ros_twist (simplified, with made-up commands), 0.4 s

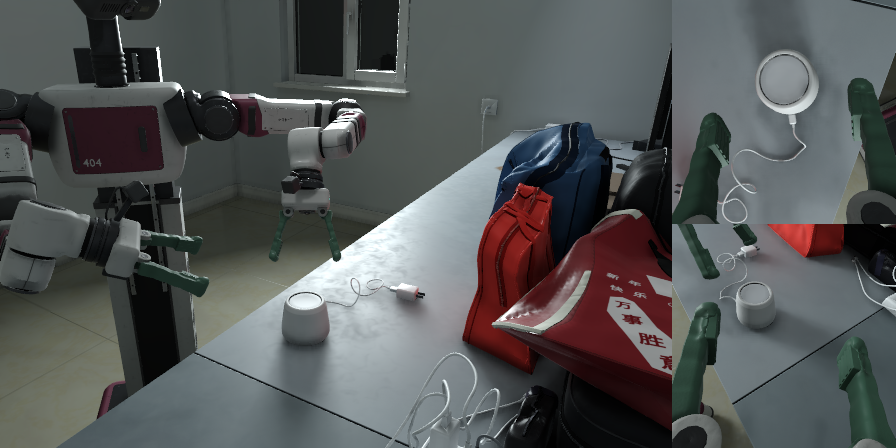R 515 156 952, -12 90 -42, 99 7 -14, 100. L 394 346 893, 50 -12 -86, -25 -97 -1, 100. Camera 1240 195 1291, -90 22 -36, 24 97 1

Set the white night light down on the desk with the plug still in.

right_twist: {linear: {x: 0.000, y: 0.000, z: 0.000}, angular: {x: 0.00, y: 0.00, z: 0.00}}
right_gripper: {position: 0.100}
left_twist: {linear: {x: -0.003, y: -0.001, z: 0.004}, angular: {x: 0.00, y: 0.00, z: 0.00}}
left_gripper: {position: 0.100}
